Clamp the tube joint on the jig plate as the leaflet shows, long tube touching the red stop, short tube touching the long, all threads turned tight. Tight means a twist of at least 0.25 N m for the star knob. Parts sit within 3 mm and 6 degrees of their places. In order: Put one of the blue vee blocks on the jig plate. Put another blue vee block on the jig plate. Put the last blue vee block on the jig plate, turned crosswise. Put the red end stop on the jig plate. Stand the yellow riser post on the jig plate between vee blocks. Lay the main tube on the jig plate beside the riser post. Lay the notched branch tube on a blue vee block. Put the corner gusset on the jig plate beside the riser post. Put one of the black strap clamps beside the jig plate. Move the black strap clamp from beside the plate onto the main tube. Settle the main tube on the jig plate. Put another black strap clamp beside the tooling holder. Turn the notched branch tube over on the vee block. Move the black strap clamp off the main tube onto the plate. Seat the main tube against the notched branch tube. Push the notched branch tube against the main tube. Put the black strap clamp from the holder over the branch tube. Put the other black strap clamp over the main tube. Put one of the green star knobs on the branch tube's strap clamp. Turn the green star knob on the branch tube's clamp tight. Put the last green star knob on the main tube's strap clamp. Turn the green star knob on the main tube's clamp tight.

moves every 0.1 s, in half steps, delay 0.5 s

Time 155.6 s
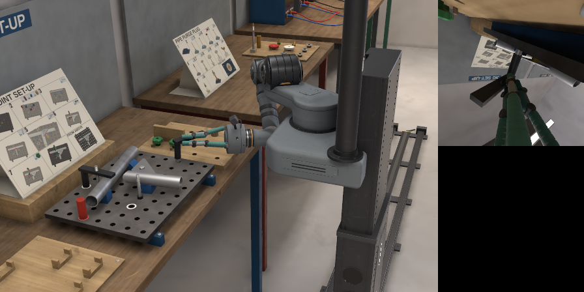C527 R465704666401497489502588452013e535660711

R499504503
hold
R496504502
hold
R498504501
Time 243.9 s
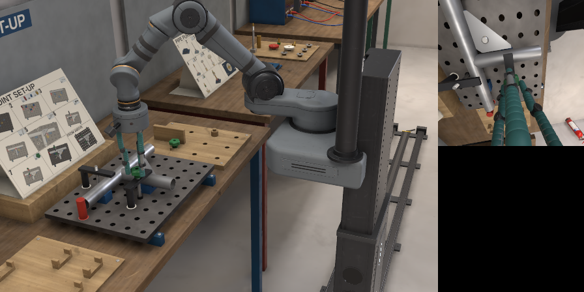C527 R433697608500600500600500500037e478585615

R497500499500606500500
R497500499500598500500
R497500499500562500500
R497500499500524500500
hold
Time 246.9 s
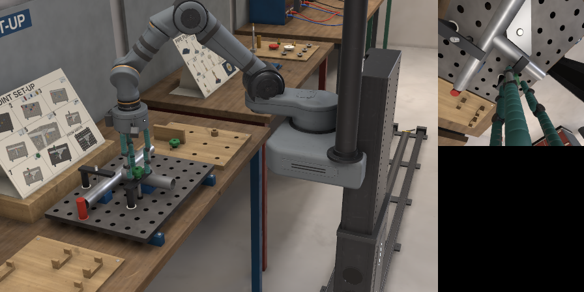C527 R433697608500600500536500593048e478586616

R500500500500396500500
R500500500500394500500
R500500500500394500500
R500500500500394500500
R500500500500394500500
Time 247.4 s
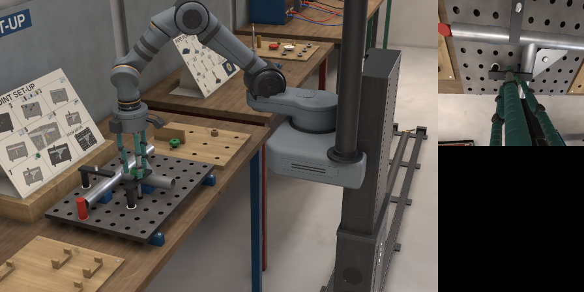C527 R433697608500600500442500581048e479587617

R500500500500394500500
R498500501500394500500
R500500500500396500500
R500500500500394500500
R500500500500394500500
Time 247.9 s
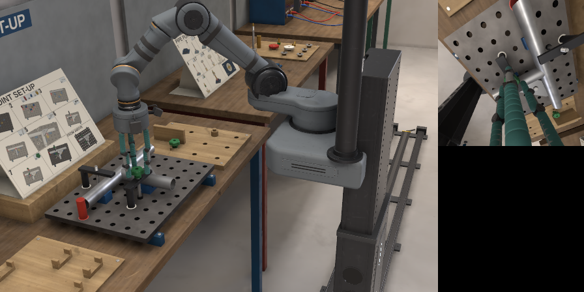C527 R433697608500600499400500497048e479588618

R500500500500402500500
R500500500500438500500
hold
hold
R500500500500502500480
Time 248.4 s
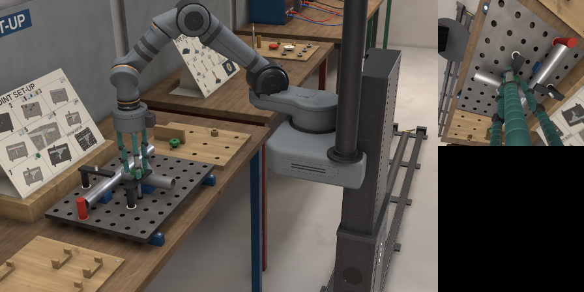C527 R433697608500600499447499415048e480589619

hold
hold
hold
hold
hold
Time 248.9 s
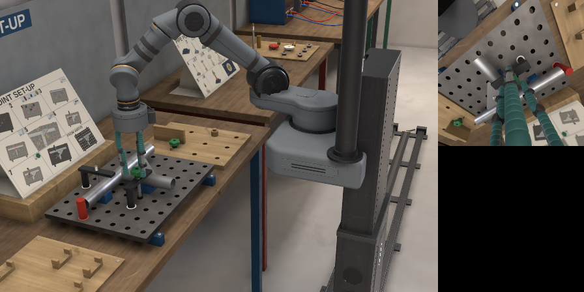C527 R433697608500600499472499404048e480589619

hold
hold
R500500500500506500500
R500500500500544500500
R500500500500586500500
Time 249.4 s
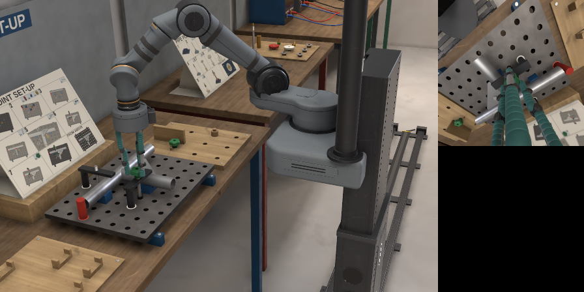C527 R433697608501600499472500404038e480589619

R499500498500606500500e501502502
R499500498500610500500
R499500498500610500500
R499500498500610500500
R499500498500610500500
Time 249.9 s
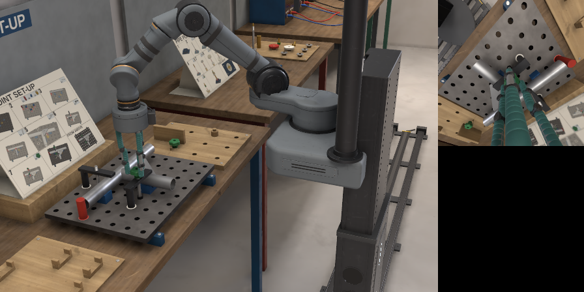C527 R433697608500600499443500418037e480589619

R499500498500608500500
R499500498500610500500
R497500499500610500500
R497500499500610500500
R497500499499610498500
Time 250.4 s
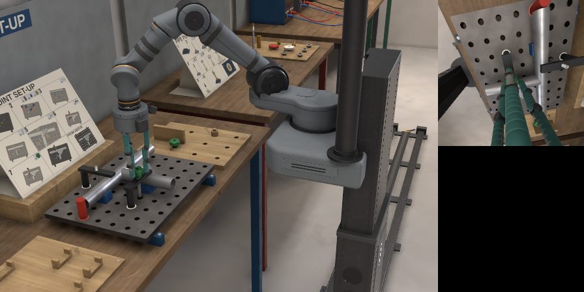C527 R433697608500600499400500506037e480588619

R497500499499610498500
R497500499500610500500
R497500499500610500500
R497500499500610500500
R497500499500610500500
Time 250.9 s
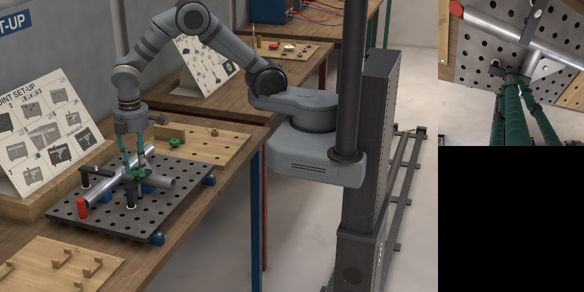C527 R433697608500600500453500588037e479587618

R497500499500610500500
R497500499500610500500
R498500501500610500500
R498500501500610500500
R498500501500610500500
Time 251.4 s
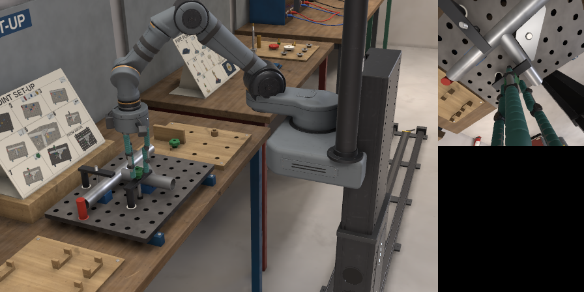C527 R433697608500600500551500586037e478586616

R498500501500610500500
R498500501500610500500
R498500501500610500500
R498500501500610500500
R500500500500610500500
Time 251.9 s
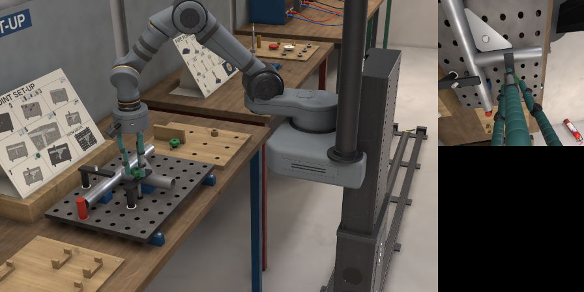C527 R433697608500600500600500502037e478585615

R500500500500602500500
R500500500500564500500
R500500500498524501500
hold
hold
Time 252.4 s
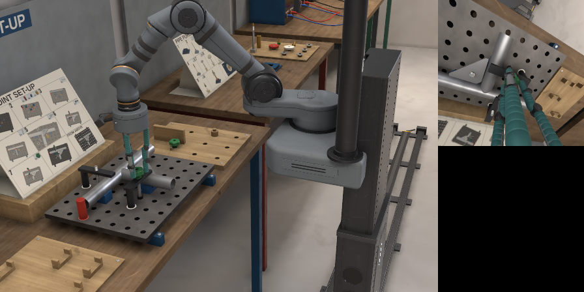C527 R433698608500600500554500416037e477585612

R500500500500500500510
hold
hold
hold
R500500500498492501500
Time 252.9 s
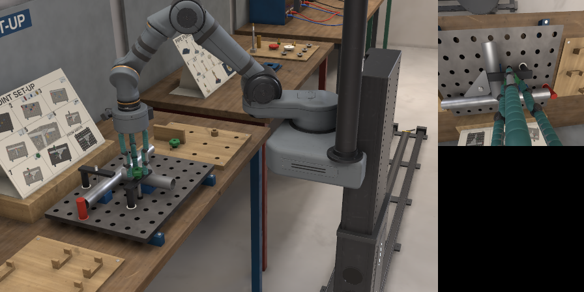C527 R433698608500600500528500404037e477585612

R500500500500454500500
R500500500500414500500
R500500500500394500500
R500500500500390500500e503506514
R500500500500390500500
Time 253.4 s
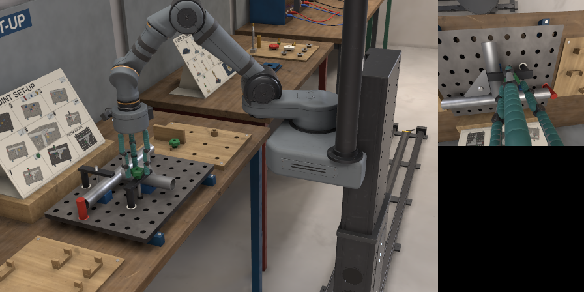C527 R433698608500600499529499404048e477584612

R500500500498390501500
R500500500498392501500
R500500500500390500500
R500500500500390500500
R500500500499390498500
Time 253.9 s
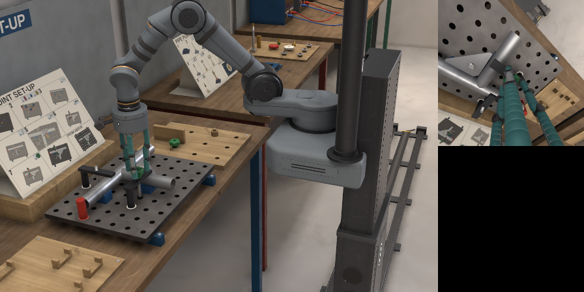C527 R433698608500600500594500466048e478586614

R500500500500392500500
R500500500500392500500
R500500500500390500500
R500500500500390500500
R501500502500390500500
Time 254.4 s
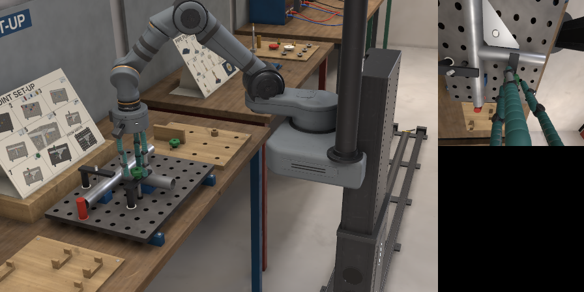C527 R433698608500600500578500562048e478586616

R500500500499390498500
R500500500499390498500
R498502501500390500500
R500502500500390500500
R500500500500392500500
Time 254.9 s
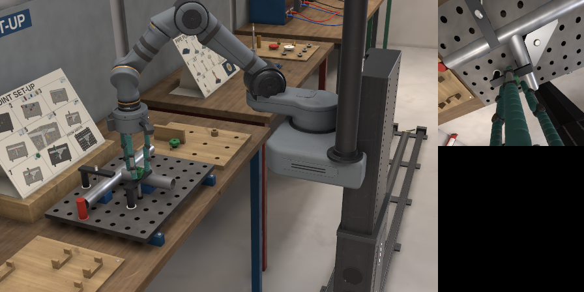C527 R433698608500600500488500599048e479587617

R500498500498390501500
R500500500500390500500
R500500500500392500500
R500500500500390500500
R500500500500390500500
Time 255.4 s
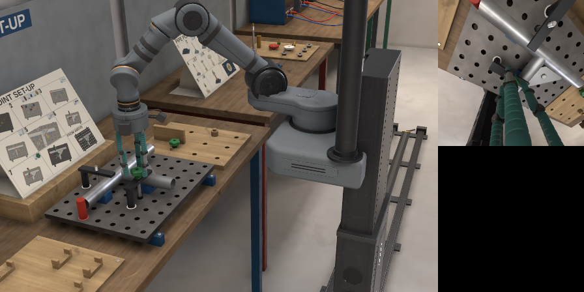C527 R433698608500600500409500542048e479588618

R500500500500390500500
R500500500500390500500
R500500500500398500500
R500500500500436500500
R500500500500478500500
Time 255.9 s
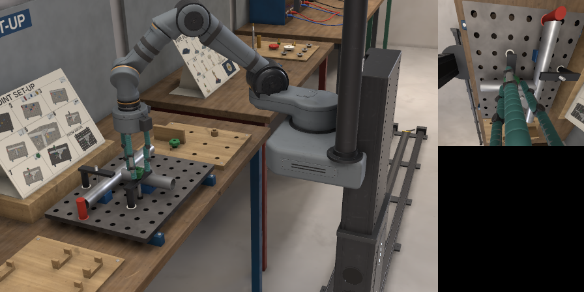C527 R433698608500600499417500444048e480589619

hold
R500500500500500500480
hold
hold
hold
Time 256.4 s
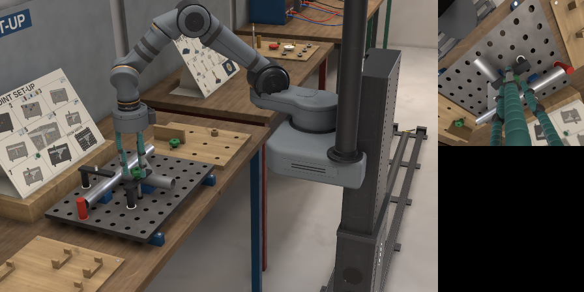C527 R433698608500600500472500404048e480589620

hold
hold
R499500498500508500500
R499500498500546500500
R499500498500586500500
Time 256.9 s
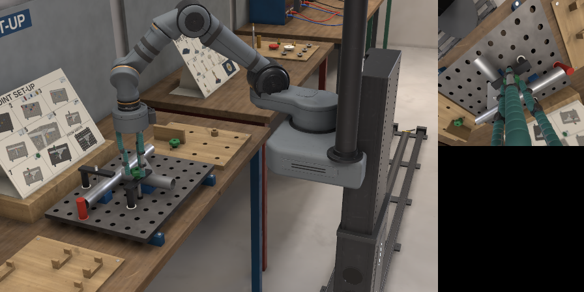C527 R433698608500600500472500404038e480589620

R499500498500606500500
R499500498500610500500
R499500498500610500500
R497500499500610500500
R497500499500610500500
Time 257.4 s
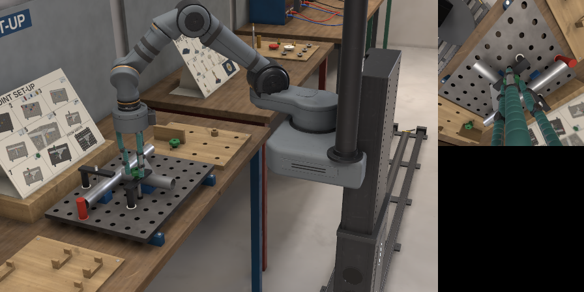C527 R433698608500600500443500418037e479589619

R497500499500608500500
R497500499500610500500
R497500499500610500500e501502502
R497500499500610500500
R497500499500610500500
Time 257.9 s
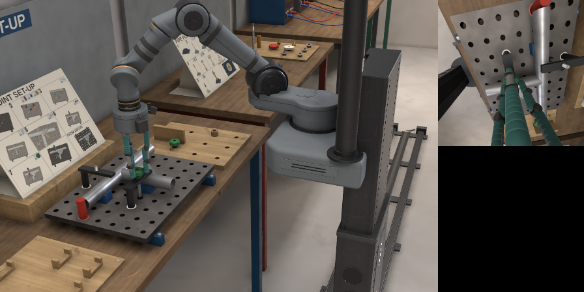C527 R433698608500600500400500506037e479588618

R497500499500610500500
R497500499500610500500
R498500501500608500500
R498500501500610500500
R498500501500610500500
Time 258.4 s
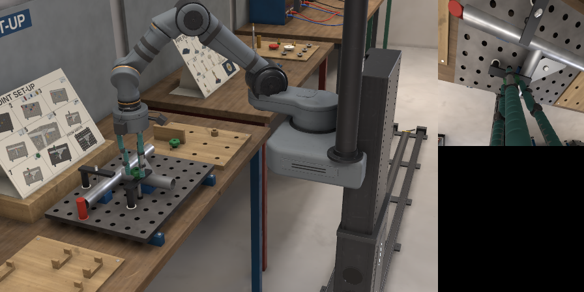C527 R433698608500600499453500588037e479588618

R498500501500610500500
R498500501499610498500
R498500501499610498500
R498500501500610500500
R498500501500610500500
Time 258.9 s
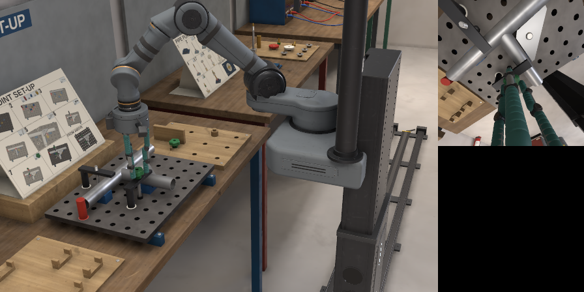C527 R433698608500600500551500586037e478587617

R498500501500610500500
R500500500500610500500
R500500500500610500500
R500500500500608500500
R500500500500610500500
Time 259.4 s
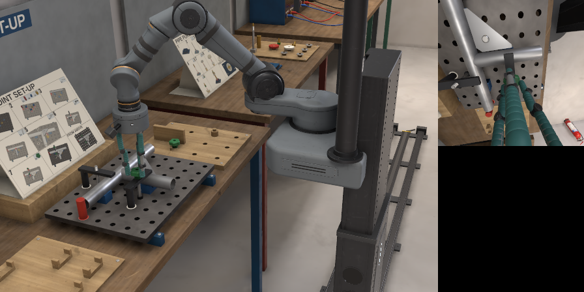C527 R433698608500600500600500501037e478586615

R500500500498604501500
R500500500498564501500
R499500498498522501500
hold
hold
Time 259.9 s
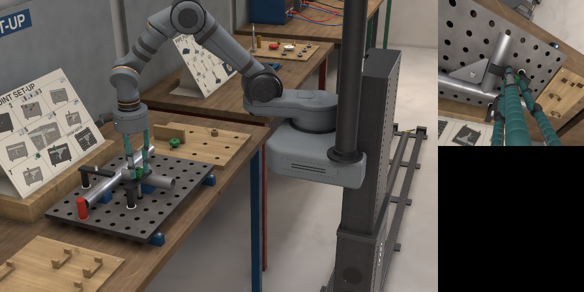C527 R433698608500600500553500415037e477585613

hold
R500500500498500501510
hold
hold
hold
R500500500500492500500
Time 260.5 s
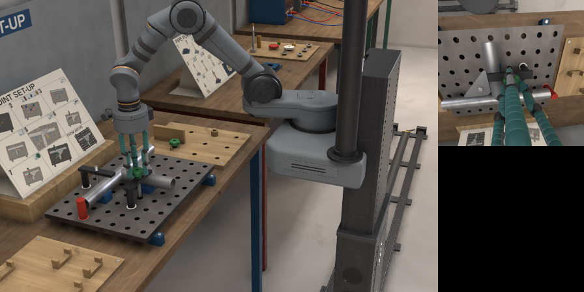C527 R433698608500600500527500404037e477585612

R500500500500454500500
R500500500500414500500
R500500500500394500500
R500500500500390500500
R500500500500390500500
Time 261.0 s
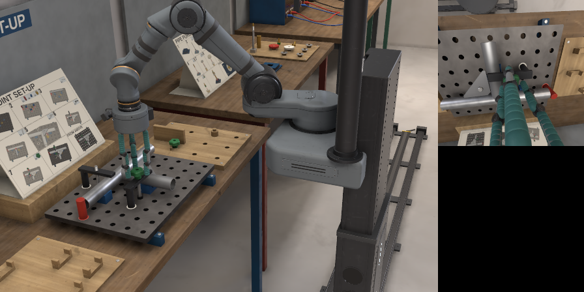C527 R433698608500600499528499404048e477585613

R500500500500390500500
R500500500500390500500
R500500500498390501500
R500500500498390501500
R500500500500390500500
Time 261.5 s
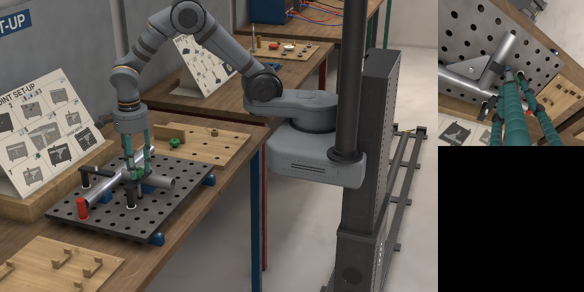C527 R433698608500600500590500456047e477585614

R500500500500390500500
R500500500500390500500
R500500500500390500500
R500500500500390500500
R500500500500390500500
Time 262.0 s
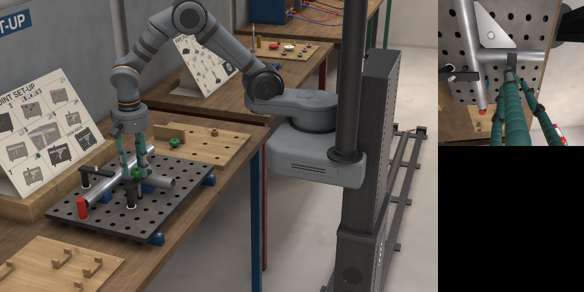C527 R433698608500600499584500554047e478586616

R500500500500390500500
R500500500500390500500
R500500500499390498500
R500500500499390498500
R498502501500390500500
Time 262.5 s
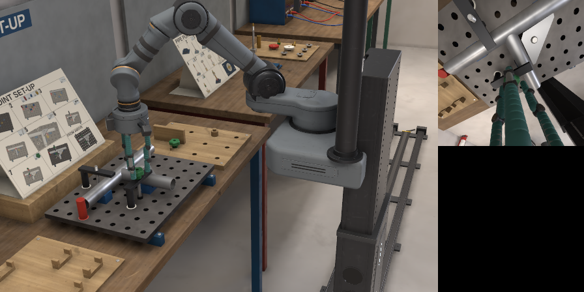C527 R433698608500600500498500600048e479587617

R500502500500390500500
R500500500500390500500
R500498500500390500500
R501500502500390500500
R500500500498390501500
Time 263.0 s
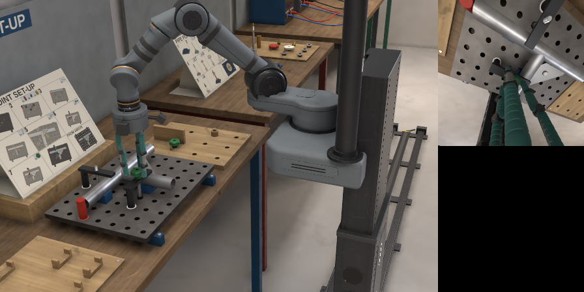C527 R433698608500600499414501550048e479588618

R500500500498390501500
R500500500500390500500
R500500500501398502500
R500500500500436500500
R500500500500476500500
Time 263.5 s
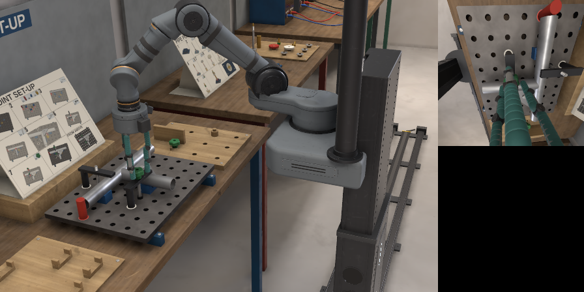C527 R433698608500600500412500452048e479589619

hold
R500500500500500500480
hold
hold
hold
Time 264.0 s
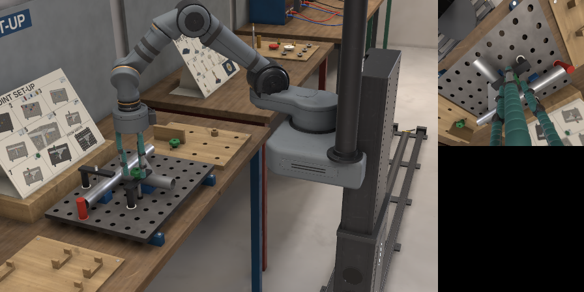C527 R433698608500600499473499404047e480589619

hold
hold
R499500498500508500500
R499500498500546500500
R499500498500586500500
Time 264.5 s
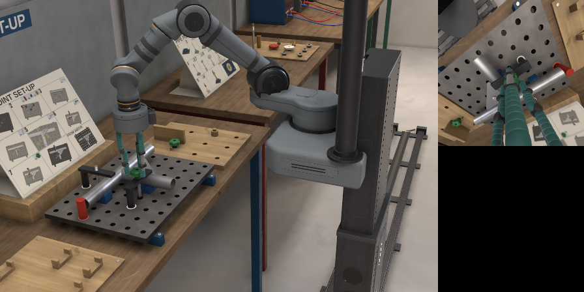C527 R433698608500600499474499404039e480589620

R499500498500606500500e501502502
R499500498500610500500
R499500498500610500500
R499500498500610500500
R499500498500610500500
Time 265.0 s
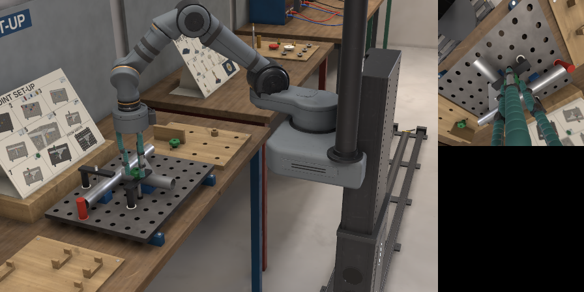C527 R433698608500600499452499412037e479589619

R497500499499610498500
R497500499499610498500
R497500499500610500500
R497500499500610500500
R497500499500610500500
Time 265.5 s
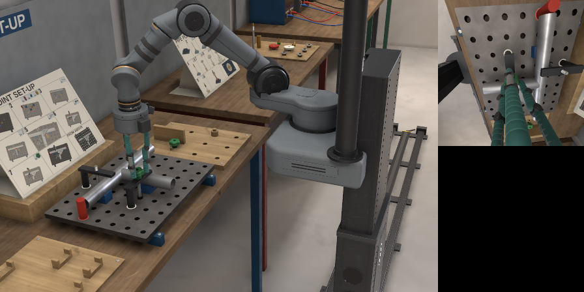C527 R433698608500600500400500494037e480589619

R497500499500610500500
R497500499499610498500
R497500499500610500500
R497500499498610501500
R498500501498610501500
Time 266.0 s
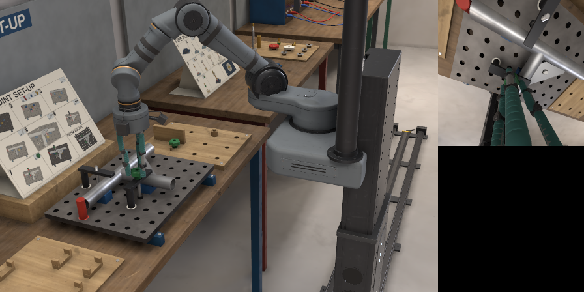C527 R433698608500600500443500582037e479588618

R498500501500610500500
R498500501500610500500
R498500501500610500500
R498500501500610500500
R498500501500610500500
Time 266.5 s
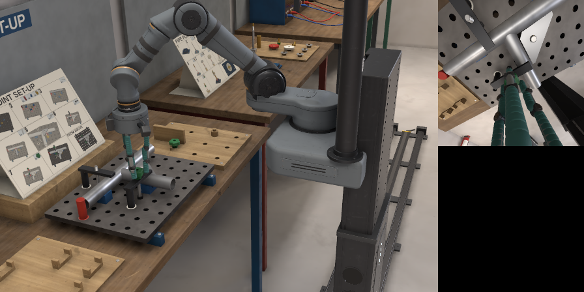C527 R433698608500600500541500591037e478587616

R498500501500610500500
R498500501500610500500
R500500500500610500500
R500502500500610500500
R500502500500610500500
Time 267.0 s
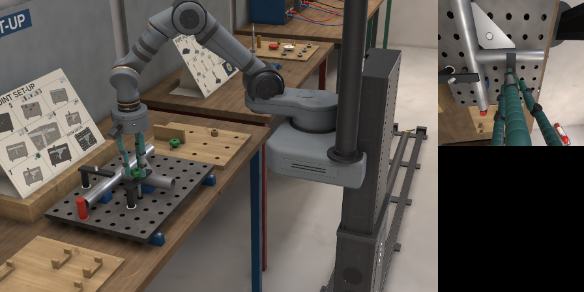C527 R433698608500600499599500513037e477586615

R500502500500602500500
R500500500500564500500
R500500500500524500500
hold
hold
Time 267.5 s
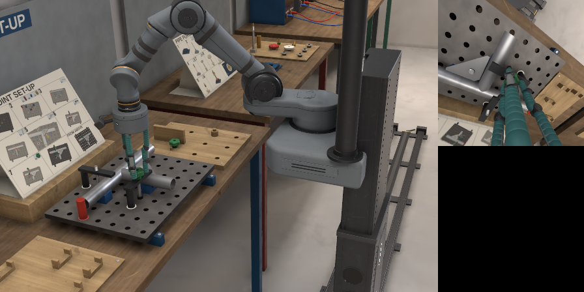C527 R433698608500600499563499422037e477585613

R500500500500500500510
hold
hold
R500500500
R500500500500492500500
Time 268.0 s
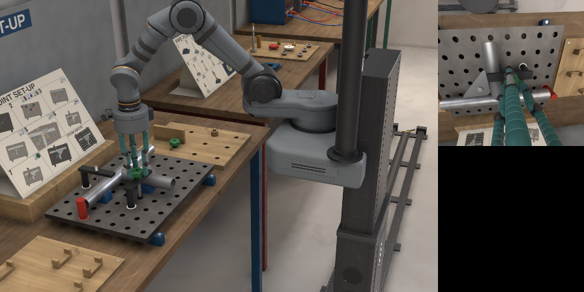C527 R433698608500600499528499404037e477585612

R500500500500454500500
R500500500500414500500
R500500500500394500500e502506512
R500500500500390500500
R500500500500388500500
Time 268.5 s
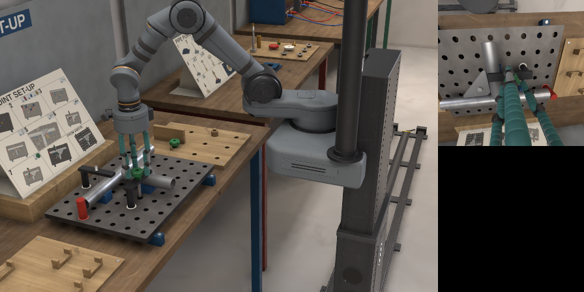C527 R433698608500600499529499404048e477585612

R500502500500388500500
R500502500500390500500
R500500500498390501500
R500498500498390501500
R500500500500390500500
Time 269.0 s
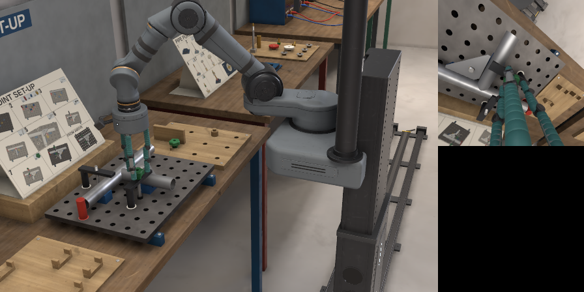C527 R433698608500600500590500457048e477586615

R500500500500390500500
R500500500500390500500
R500500500500390500500
R500500500500390500500
R500500500499390498500
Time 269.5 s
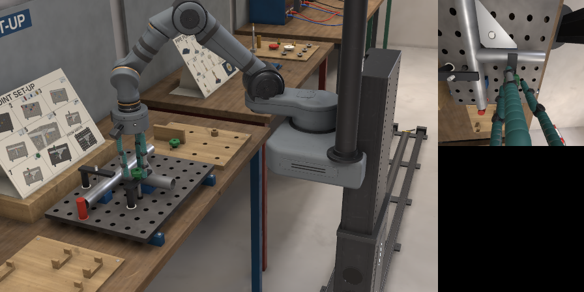C527 R433698608500600500583501555048e478587616

R500500500500388500500
R500500500500390500500
R500500500500390500500
R500500500500390500500
R500500500500390500500
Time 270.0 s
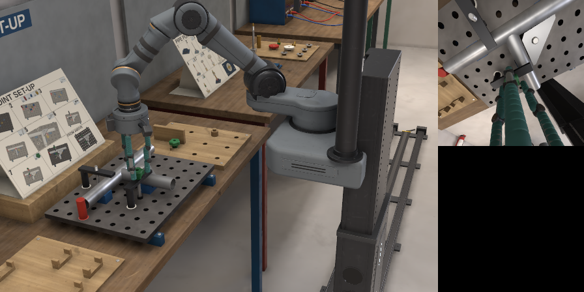C527 R433698608500600500496500600048e478587617

R500500500500390500500
R498500501500396500500
R500500500500434500500
hold
hold
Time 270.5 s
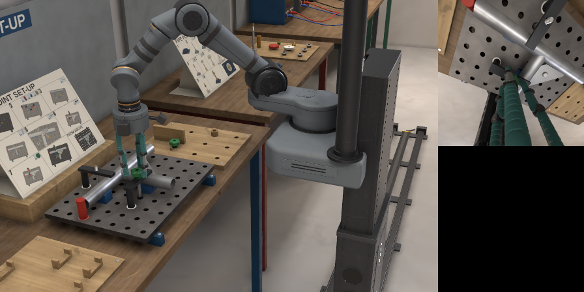C527 R433698608500600499412500548048e479588618

R500500500500502500480
hold
R500500500500500500500
hold
hold
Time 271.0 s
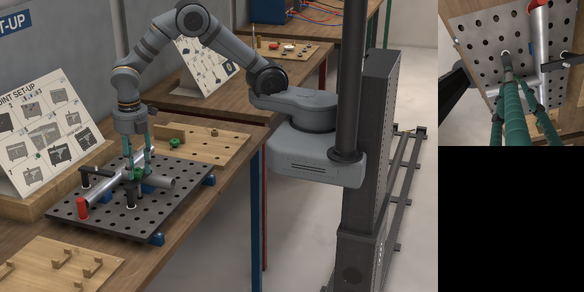C527 R433698608500600499401500490048e479589619

hold
R498500501500506500500
R498500501500544500500
R498500501500584500500
R498500501500602500500
